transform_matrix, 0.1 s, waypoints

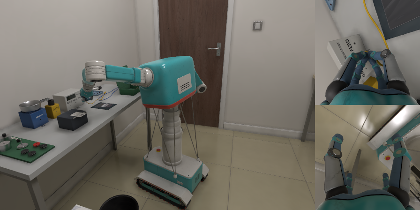R 177 -273 489, 0 0 -100, 0 100 0, 126, tips 0 -73 123, 72 0 123, 0 72 123, -72 0 123. L 447 407 831, 65 -20 -73, -70 -51 -49, 1, tips 0 10 120, 3 0 121, 0 -5 122, -13 0 122. Base. Camera -729 1184 1277, 55 -76 -36, -82 -57 -4
right matrix: -1.000 0.000 -0.002 0.177 0.000 1.000 0.000 -0.273 0.002 0.000 -1.000 0.489; gripper: 0.126; thumb: 0.000 -0.073 0.123; index: 0.072 0.000 0.123; middle: 0.000 0.072 0.123; ring: -0.072 0.000 0.123
left matrix: 0.277 -0.704 0.654 0.447 -0.835 -0.514 -0.198 0.407 0.476 -0.491 -0.730 0.831; gripper: 0.001; thumb: 0.000 0.010 0.120; index: 0.003 0.000 0.121; middle: 0.000 -0.005 0.122; ring: -0.013 0.000 0.122
base: 0.000 0.000 0.000

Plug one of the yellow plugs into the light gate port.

left matrix: 0.325 -0.664 0.674 0.446 -0.814 -0.559 -0.158 0.426 0.481 -0.497 -0.722 0.833; gripper: 0.000; thumb: 0.000 -0.011 0.104; index: -0.030 0.000 0.087; middle: 0.000 0.029 0.087; ring: 0.023 0.000 0.091
